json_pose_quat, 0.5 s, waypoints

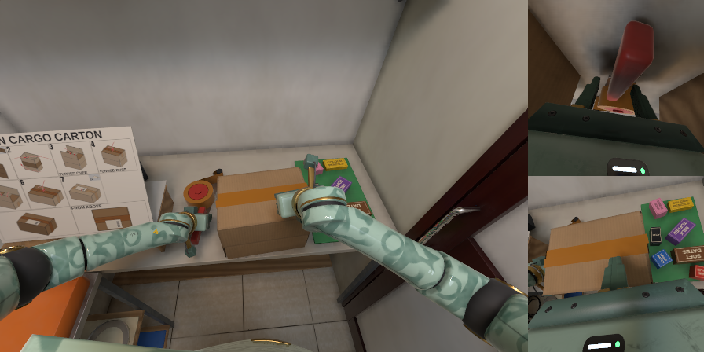R 463 -31 251, 67 21 -71, 31 -95 1, 0. L 506 264 33, 63 0 -77, -3 100 -2, 55. Base. Head 5 49. Camera 101 7 731, 66 6 -75, 9 -100 0
{"right": {"position": [0.463, -0.031, 0.251], "rotation": [0.057, -0.914, -0.146, -0.375], "gripper": 0.000}, "left": {"position": [0.506, 0.264, 0.033], "rotation": [0.336, -0.017, 0.942, -0.005], "gripper": 0.055}, "base": [0.000, 0.000, 0.000], "head": [0.086, 0.847]}

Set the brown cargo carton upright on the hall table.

{"right": {"position": [0.462, -0.031, 0.252]}, "left": {"position": [0.437, 0.249, 0.089], "rotation": [0.379, 0.170, 0.908, 0.061], "gripper": 0.000}}
